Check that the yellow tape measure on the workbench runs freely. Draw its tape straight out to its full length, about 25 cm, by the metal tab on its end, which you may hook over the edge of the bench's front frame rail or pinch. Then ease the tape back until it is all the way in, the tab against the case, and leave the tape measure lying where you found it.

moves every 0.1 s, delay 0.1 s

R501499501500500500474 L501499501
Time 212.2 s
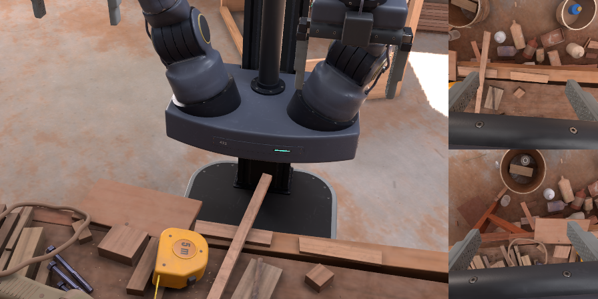C539 R446590439500600500598500482110e447564511 L543598403500600500598500482110e575568469

R504502496
R508507489498499501500
R514513480497498503500 L500500501
R519517473497498503500
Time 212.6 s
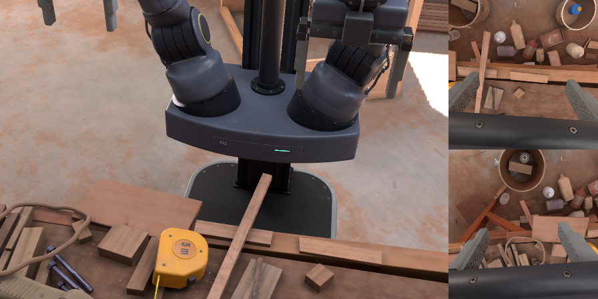C539 R449593434498600498599501484084e448565508 L543598404500600500598500482110e575568469

R522520468496497503500
R524521465495497504500
R526521463496497504500
R527522462496497504500
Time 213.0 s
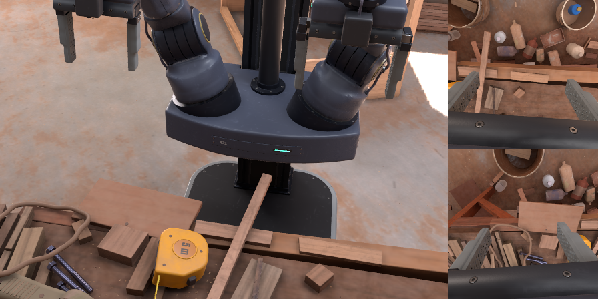C539 R460603419493599492599506488084e452567497 L543598404500600500598500482110e575568469

R526522463495497504500
R527523462495497503500
R526523462495497503500
R525523463495497504500
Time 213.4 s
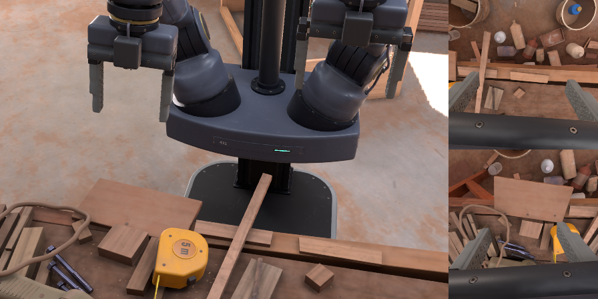C539 R471613402488598486599510492084e458572484 L543598403500600500598500482110e575568469

R525524462495496504500
R523524463495496504500
R520525466495497504500
R518524469495497504500
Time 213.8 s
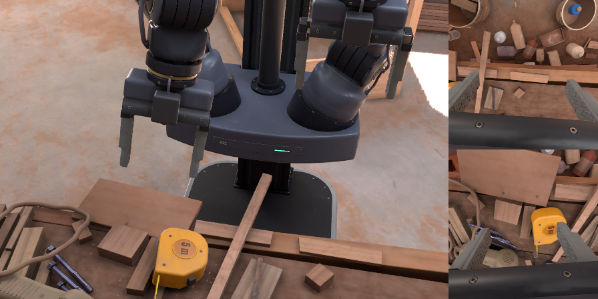C539 R482624385483596479599516496084e468580472 L543598403500600500598500482110e575568469

R514521474495497503500
R509516482496498503500
R505509490
R502503497
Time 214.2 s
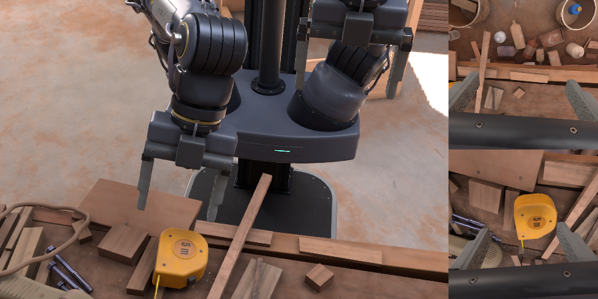C539 R487632377480594473598520498084e473586466 L543598403500600500598500482110e575568469

hold
hold
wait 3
R500498502
hold
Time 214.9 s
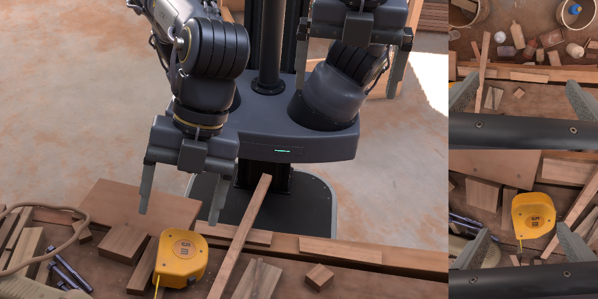C539 R487632376480594473598520498084e473585466 L543598403500600500598500482110e575568469

hold
R500501501499499500500
R504507498
R507514495498499500500
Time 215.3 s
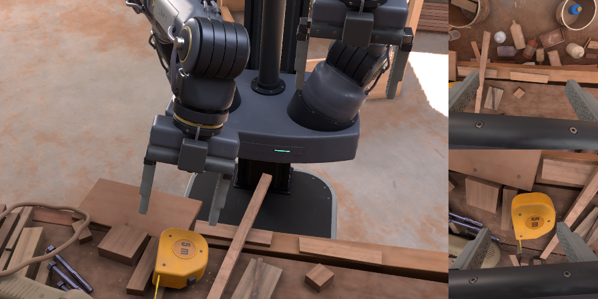C539 R487633376480594472598520499084e473585466 L543598404500600500598500482110e575568469

R506520494498499500500
R502522494498500500500
R499521494
R498517495
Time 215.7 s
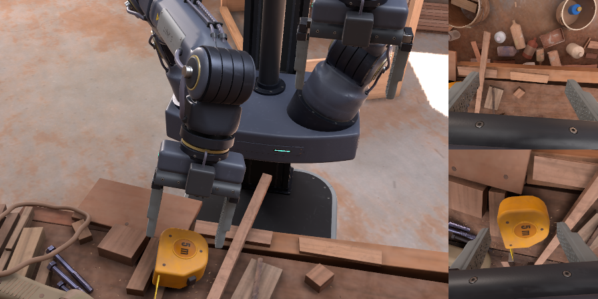C539 R489643373480593470598520499084e473588464 L543598403500600500598500482110e575568469

R497512497
R497509498
hold
hold
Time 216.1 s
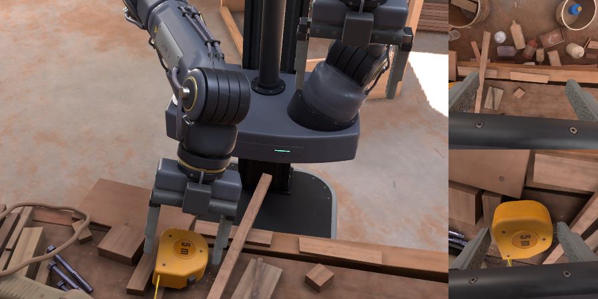C539 R488647371480593470598520499084e473589463 L543598403500600500598500482110e575568469

hold
R500499501500500500460
R500499501500500500460
R500499501500500500460
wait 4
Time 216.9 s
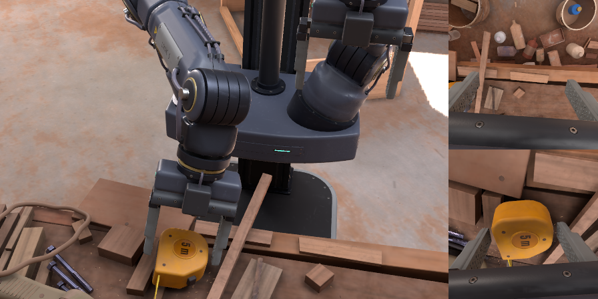C539 R488647371480593470598520499081e473589463 L543598403500600500598500482110e575568469

R500500501500500500460
R500500501500500500490
R500500501500500499490
R500500501500500499490
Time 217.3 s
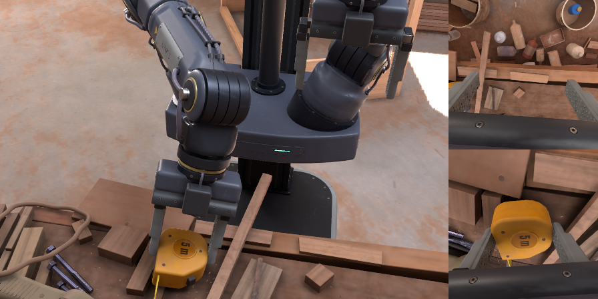C539 R488647371480593470598520499069e473589463 L543598403500600500598500482110e575568469

hold
hold
R500500501500500500500
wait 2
R500491501500499500500 L497501497501497502500
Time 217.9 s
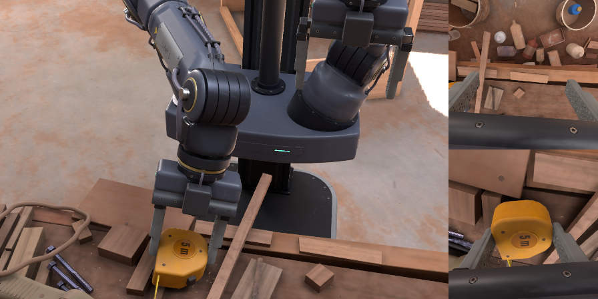C539 R488647371480593470598520499069e473589463 L543598403500600500598500482110e575568469

R500482502499496500500e496498502 L493504492501494505500
R499477501497492501500 L490506489502492507500
R498478502497487503500 L489505489503489508500
R498481502496484504500 L488505488503487510500
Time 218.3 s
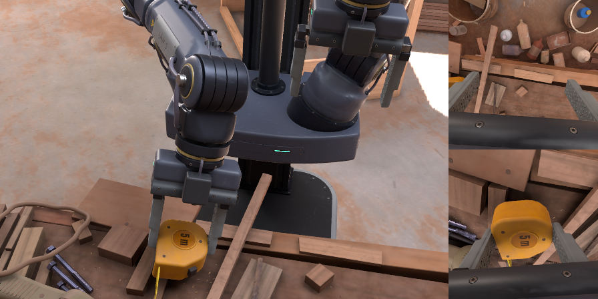C539 R488640372482592466597521507069e470587466 L539600399492600502599508492110e573572464

R498484502496483504500 L488506488503486511500
R498487502496482504500 L488505488504486511500
R498488502496482504500 L489505488504486511500
R498490503496482504500 L489504488504486512500
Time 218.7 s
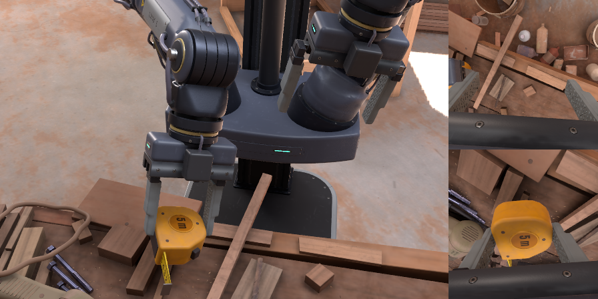C539 R487634372487589457591528531069e464582471 L534602393475597505596524514110e574575459

R499491503496483504500 L490503489503486511460
R499492503495483504500 L490504489503486511460
R498492503495482504500 L490503489504486512460
R498492503496482503500 L490503489504486511500
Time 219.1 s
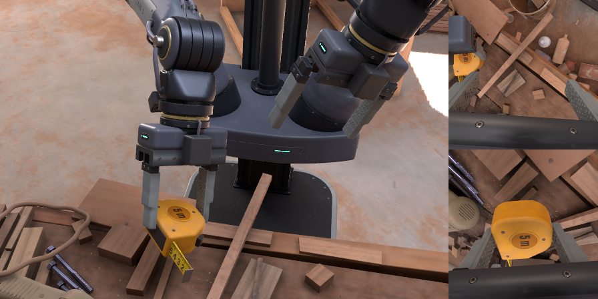C539 R486631373494585448577537552069e458579476 L530604388458591503585538536110e577577457

R498492504496482504500 L490503489503486511460
R498493504496483504500 L491503490503487511460
R499493504496483504500 L491503490503486511460
R498493504496482504500 L490503488504486511460
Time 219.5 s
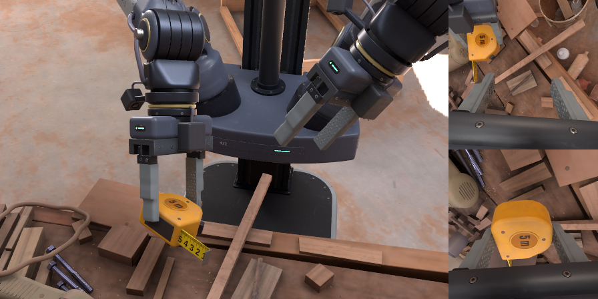C539 R485628374504582443558544568069e452578480 L526606383444582497568549555068e581576458

R498492505496482503500 L491502489504486511500
R498492504496483503500 L491504488503486511500
R499492505496483504500 L490503488503486511500
R498491505496484504500 L489504488504486511500
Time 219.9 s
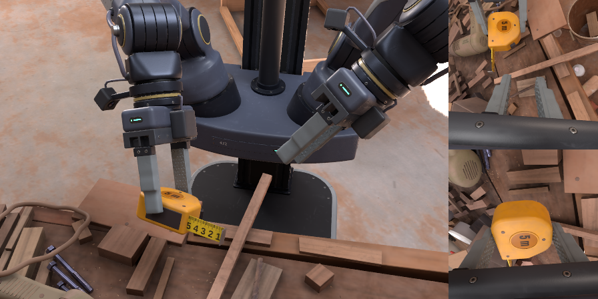C539 R485625375516579441535551578069e445578483 L521608377432572488546555570030e584576459

R498491505496485503500e485506502 L489504488503486511500
R498491504497488502500 L490504488503488510500
R498493503498492502500 L490505490502490508500
R500495502 L491506492501493506500
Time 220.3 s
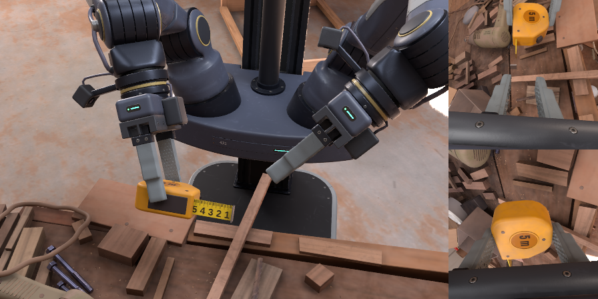C539 R484622377524577441516556581069e440580484 L516610371425562478523556580030e585576459

L492504494501495504500
L496502496
hold
hold
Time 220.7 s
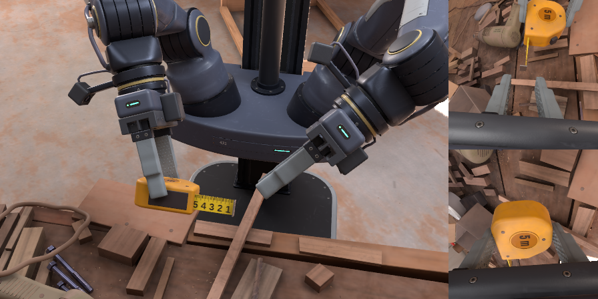C539 R484622377525577442515557581069e440580485 L514612368424559474515556582030e585576458

hold
hold
hold
L500498502
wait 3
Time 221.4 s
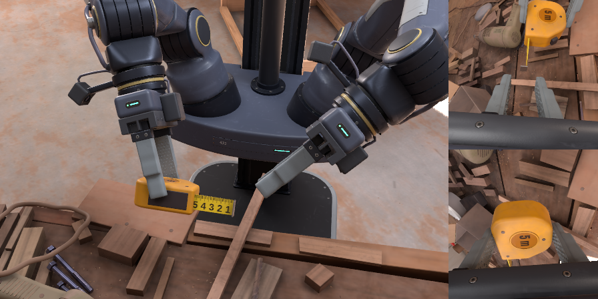C539 R484622377524577442515557581069e440580485 L514612368424559474515556582030e585576458

L494505499
L487511497500500501500
L484513495499501502500
L485512495
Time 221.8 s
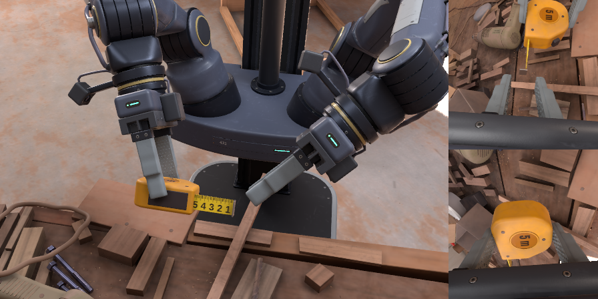C539 R484622377524577442515557581069e440580485 L509616367423558474515556581030e583578455

L488509497
L491506499
L496503500
hold
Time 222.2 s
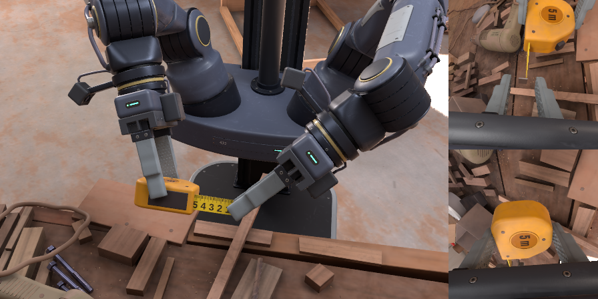C539 R484622377524577442515557581069e440580485 L505619365422557474515557581030e581580453

hold
L500499501500500500470
hold
hold
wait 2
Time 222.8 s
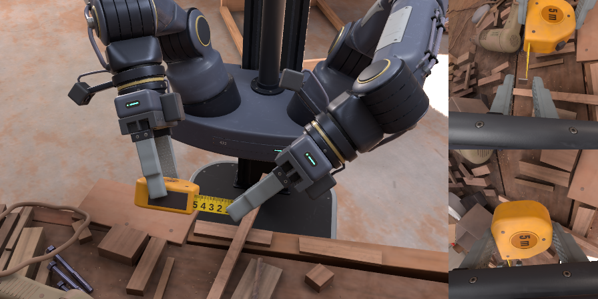C539 R484622377524577442514557581069e440580485 L505619365422557474515557581011e581580453

hold
hold
hold
L508499499
L517499498
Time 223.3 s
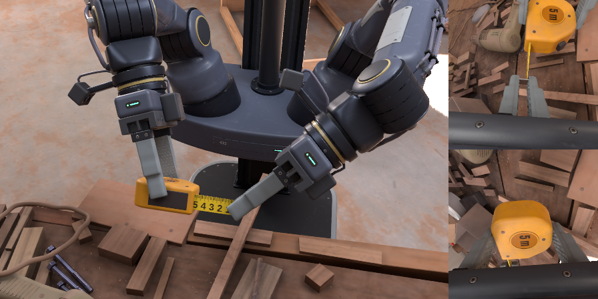C539 R483622377524577442514557581069e440580485 L506619365422557474515557581010e581580453

L526500496
L530500495
L535500494
L537500493
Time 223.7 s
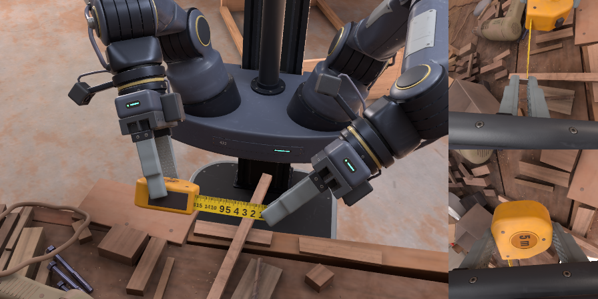C539 R484622377524578442514557581069e440580484 L519619363422557474515556581010e587581453

L539499493
L538500493
L538500493
R500499502500500499500 L536500493
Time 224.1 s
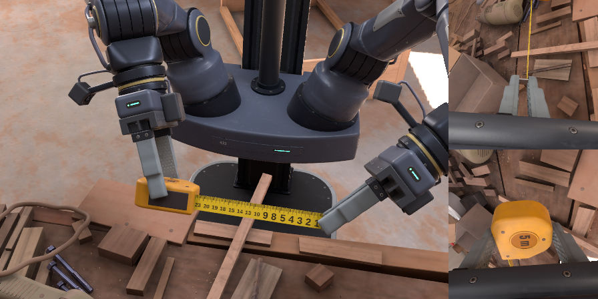C539 R484622377524577442514557581069e440580484 L536619360422557475515556581010e594583452

L534500494
R500498501 L530500495
L526500495
L521500496
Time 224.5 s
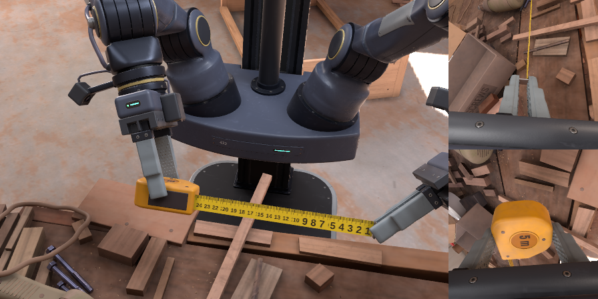C539 R484622377524578442514557581069e440580484 L550620357422557475515556581010e598587451

L515500498
L510499499
L505499499
hold
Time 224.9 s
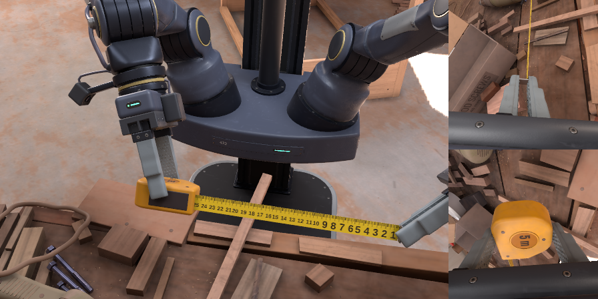C539 R484622377524577442514557581069e441580484 L554619356422557475515556581010e599588450

L501500500
hold
L500500501
L494499502
R499498502 L486499504
L476499506
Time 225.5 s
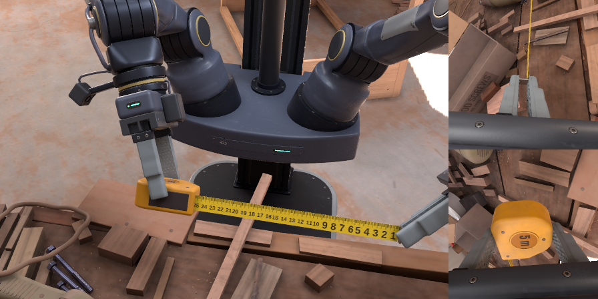C539 R483622377524578442514557581069e440580484 L553620356422557474515556581010e598587450

L472499507
L468499507
L467499507
L467499508
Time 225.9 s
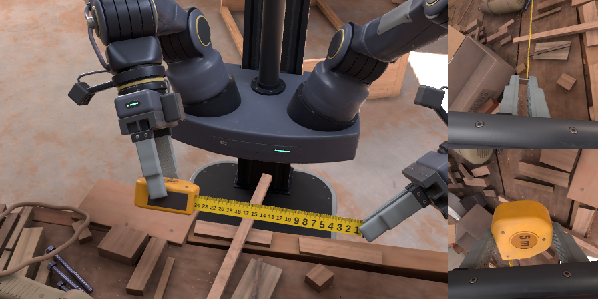C539 R483622377524578442515556581069e440580484 L540620359422557474514556581010e594584452

L467498508
L467498508
L467499508
L467499508
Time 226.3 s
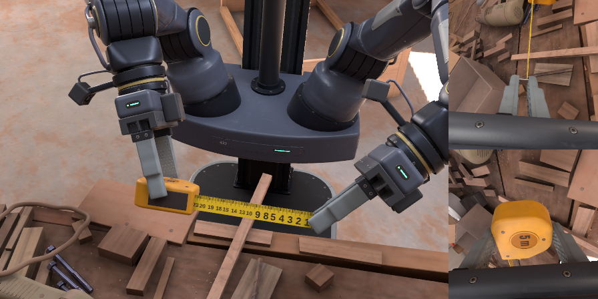C539 R484622377524577442515557581069e440580485 L525619361423558474514556581010e589581453

L467499508
L467498508
L467498508
R500498501500499499500 L468499508
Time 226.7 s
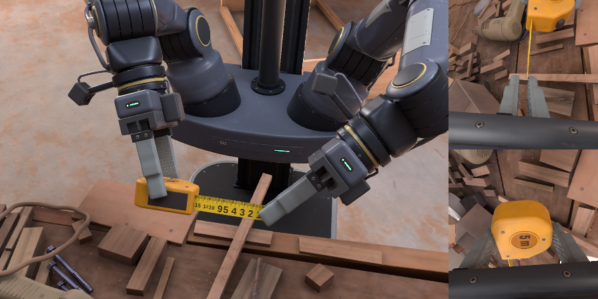C539 R484622377524577442515557581069e440580485 L511619364423558474515556581010e582580453

L471499507
L476499506
L481498505
L486499504
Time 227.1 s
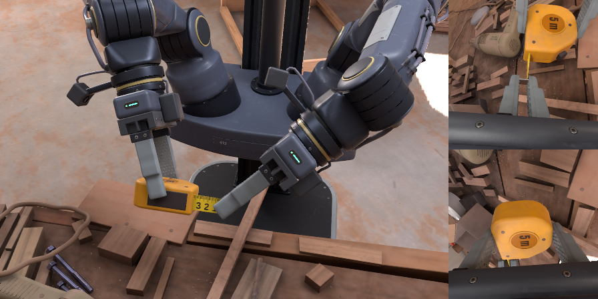C539 R483622377525577442514556581069e440580484 L499619366423558474515556581010e577580453

L490499504500501501510
L495499503
hold
hold
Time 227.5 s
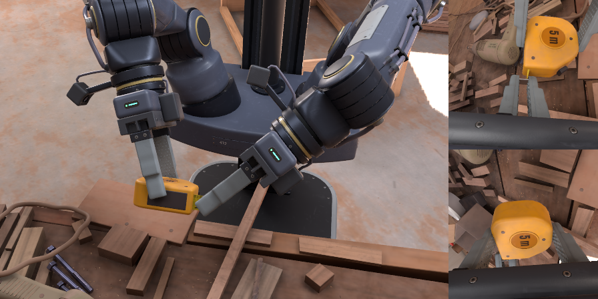C539 R483622377525578442514556581069e440580484 L495619367423558474515556581012e575580453

hold
hold
L502499500
L506499499
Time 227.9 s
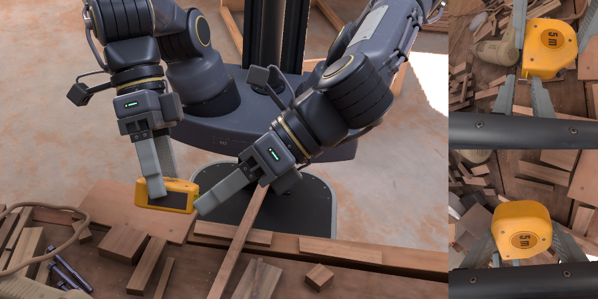C539 R483622377526577442515556581069e440580484 L495619367422557475515556581020e576580453

L510498498
L508496496
L502494494
L497496495
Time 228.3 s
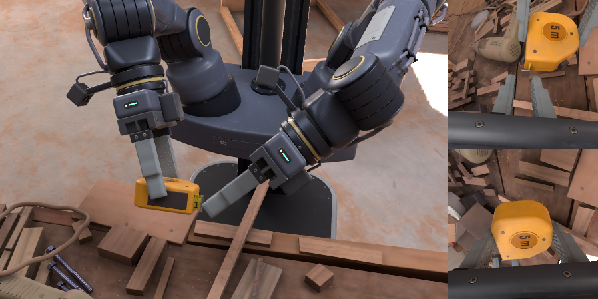C539 R484622377526577442515556581069e440580484 L498618366422557474515556581020e576581452

L493496498
L492497501
L493498502
R501499502499500501500 L494499502
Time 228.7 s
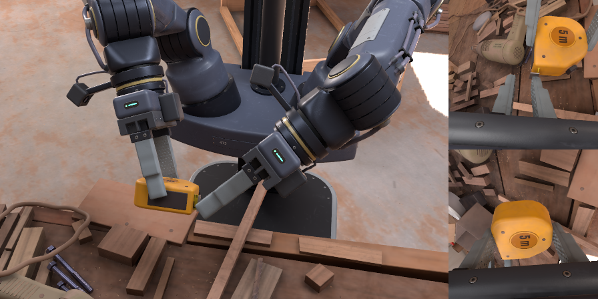C539 R483622377525577442515556581069e440580484 L495617364422557475515556581020e574582451

L495499502
R501498501
hold
hold
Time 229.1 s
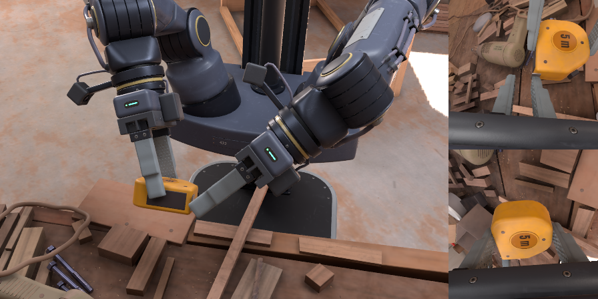C539 R483622377524577441515557581069e440580485 L494617364422557474515556581020e573583451

R503501500501502499500 L508499501
R503503500501504498500 L519498501
R502505499501507498500 L530496503
R502505498502510498500 L537494507499500500540
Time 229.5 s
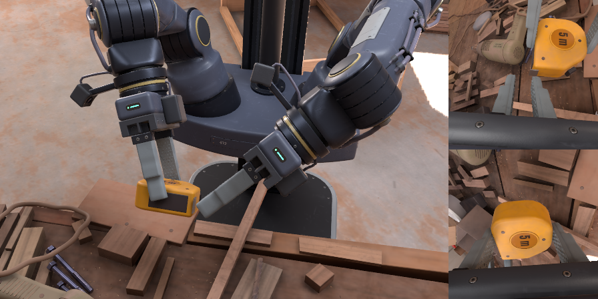C539 R484623377523578441519555581069e441580484 L499616365422557474515556581020e578581452

R503505498503513497500 L540492511500500500540
R502505498503515497500 L538491513500500500540
R502505497503517496500 L533492512500500500540
R502504497503518496500 L527493510500500500540
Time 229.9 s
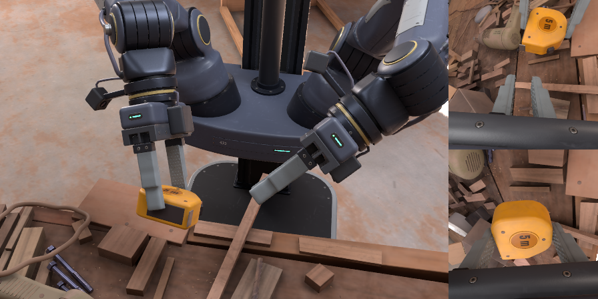C539 R485626375514580441538550578069e447578482 L516613369422557474514557581024e588575460

R502504498503518496500 L521495507500500500540
R502504499503517496500 L515496505500500500539
R502504498504518496500 L508498503
R501504498504518496500 L502499502
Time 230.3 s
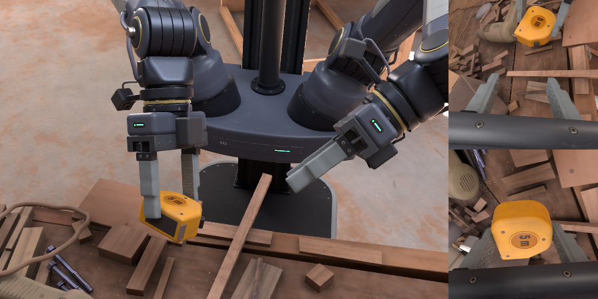C539 R486629374504582443561543566069e454578479 L524611372422557474514557581072e592574463

R501504499503517496500
R501504499503517496500
R502505499504518496500
R502505499504518496500
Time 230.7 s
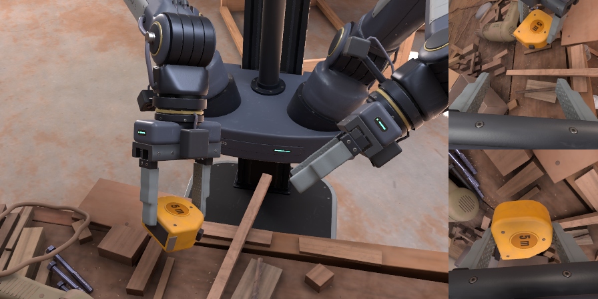C539 R486631373494586449579535550069e460579475 L524611372422557474514557581084e592574463

R502506500504518496500
R502506500503517497500
R502507500503517497500
R502508500503516496500
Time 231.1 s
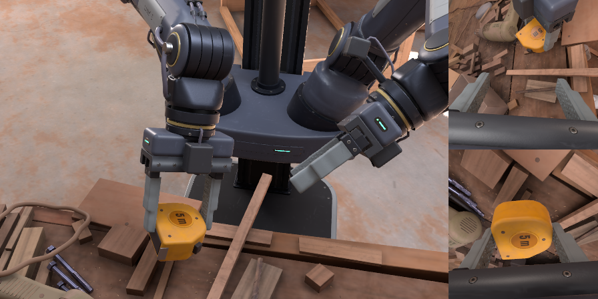C539 R487634372486589457592528528069e467582470 L524611372422557474514557581084e592574463

R501509500503514496500
R501509500503513497500
R501510501502512498500
R501511501502510498500
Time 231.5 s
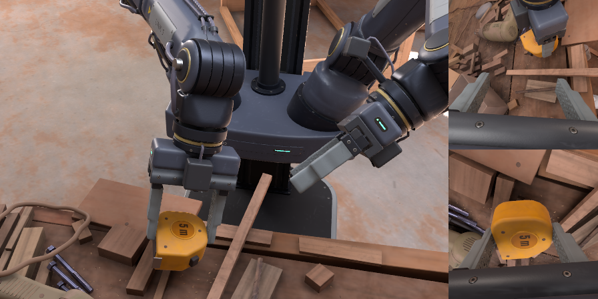C539 R488639372482592465597522508069e472586466 L524611372422557474514557581084e592574463

R500511501501507499500
R500512501501504499500
R500511501500502499500
R500508501e496505496
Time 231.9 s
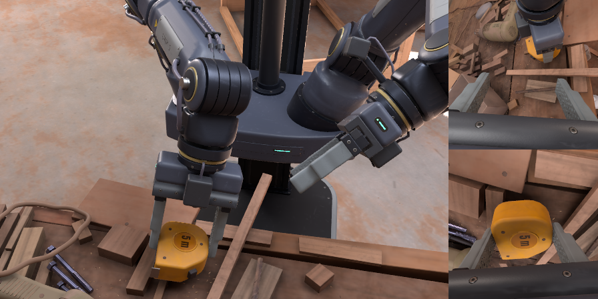C539 R488645372481593469598520499069e473588464 L524611372422557474514557581084e592574463

R500504501
hold
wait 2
R500500501500500500515
hold
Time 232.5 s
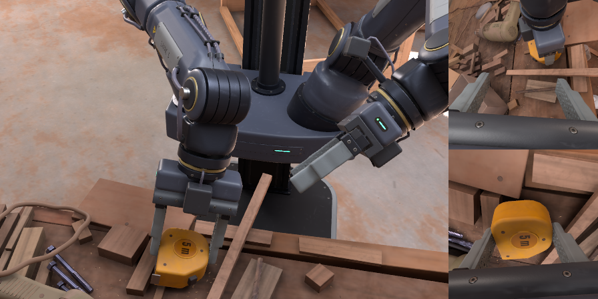C539 R488647372481593469598520499069e472589463 L524611372422557474514557581084e592574463

hold
hold
R499498502
R501492503
